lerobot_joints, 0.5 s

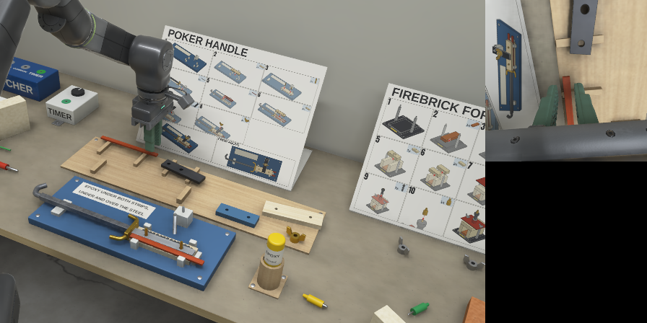R joints 33 60 63 0 57 92, 546 -396 49, 0 0 -100, -82 58 0, 20. Torso joints 472. Base. Camera -494 -298 772, 77 -24 -59, -23 -97 10
{"j1.pos": 33.2, "j2.pos": 59.8, "j3.pos": 63.1, "j4.pos": 0.0, "j5.pos": 57.2, "j6.pos": 92.1, "grip.pos": 18, "t1.pos": 471.5, "forward.pos": 0.0, "left.pos": 0.0, "turn_left.pos": 0.0}

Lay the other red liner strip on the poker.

{"j1.pos": 33.2, "j2.pos": 61.5, "j3.pos": 63.4, "j4.pos": 0.0, "j5.pos": 55.2, "j6.pos": 92.0, "grip.pos": 18, "t1.pos": 471.5, "forward.pos": 0.1, "left.pos": 0.1, "turn_left.pos": 0.0}
